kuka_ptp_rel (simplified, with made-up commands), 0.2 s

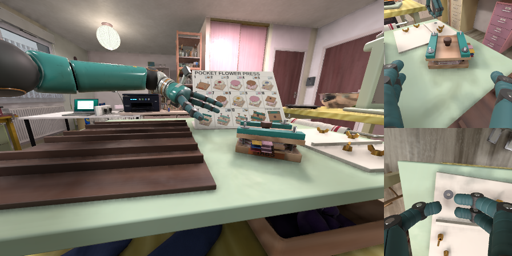R joints 108 102 -85 100 103 -80 -90, 479 -451 842, -1 0 -100, -37 93 0, 17, tips 0 -18 129, 12 17 131, -12 17 131. L joints 95 47 -54 69 -44 74 -172, 561 -9 888, -31 -85 -43, -93 37 -7, 126, tips 0 79 143, 12 -77 144, -12 -77 144. Torso joints 352. Base. Camera 184 9 925, 97 9 -23, 9 -100 0

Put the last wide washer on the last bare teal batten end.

R: PTP_REL {A1 -1.36, A2 -0.39, A3 -0.43, A4 0.08, A5 -0.47, A6 1.78, A7 0.08}
R: GRIP(17.6)
L: GRIP(125.7)
